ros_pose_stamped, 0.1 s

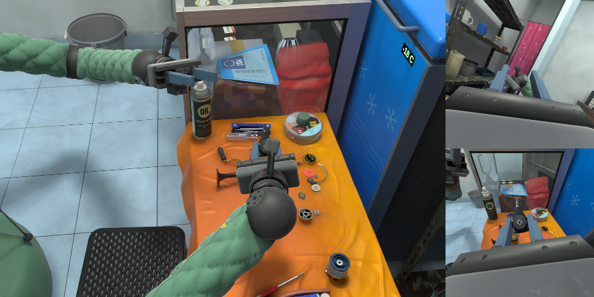R 903 -59 704, 15 96 -23, 97 -10 22, 30. L 779 36 817, 55 -75 36, -84 -49 24, 46. Camera 752 -667 1336, 7 69 -72, 99 -10 0
right_pose: {position: {x: 0.9035, y: -0.0590, z: 0.7037}, orientation: {x: -0.534, y: -0.575, z: -0.514, w: 0.346}}
right_gripper: {position: 0.0304}
left_pose: {position: {x: 0.7791, y: 0.0361, z: 0.8169}, orientation: {x: 0.531, y: -0.190, z: 0.682, w: 0.466}}
left_gripper: {position: 0.0458}

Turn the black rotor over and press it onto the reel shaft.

right_pose: {position: {x: 0.8818, y: -0.1003, z: 0.7031}, orientation: {x: -0.466, y: -0.603, z: -0.484, w: 0.430}}
right_gripper: {position: 0.0000}
left_pose: {position: {x: 0.7908, y: -0.0025, z: 0.7765}, orientation: {x: 0.511, y: -0.232, z: 0.691, w: 0.456}}
